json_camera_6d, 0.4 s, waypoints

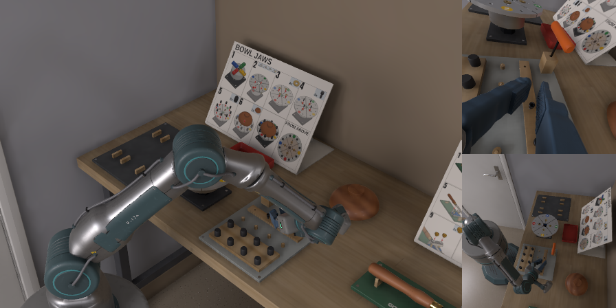R 140 164 1739, -34 -2 94, 91 -25 32, 14. Base. Camera 1202, -1 -81 -59
{"arm": {"position": [0.140, 0.164, 1.739], "rotation": [-0.228, -0.968, -0.105, 0.913, -0.250, 0.323], "gripper": 0.014}, "base": [0.000, 0.000, 0.000]}

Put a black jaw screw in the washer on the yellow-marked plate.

{"arm": {"position": [0.140, 0.178, 1.753], "rotation": [-0.228, -0.968, -0.105, 0.913, -0.250, 0.323], "gripper": 0.014}, "base": [0.000, 0.000, 0.000]}
